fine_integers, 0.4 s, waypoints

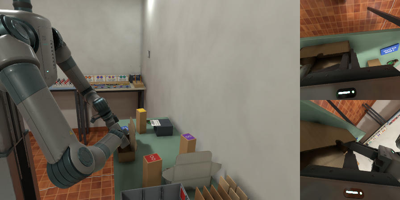R 457 114 75, 24 88 -40, -50 47 73, 0. L 443 119 31, 45 2 -89, -5 100 -1, 8. Base. Camera 381 -886 619, 21 93 -31, 98 -21 3
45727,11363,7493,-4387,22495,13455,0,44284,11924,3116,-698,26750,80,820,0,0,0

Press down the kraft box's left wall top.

45631,11385,6403,-4417,22732,13299,34,43885,11935,1819,-647,26860,158,515,7,10,2
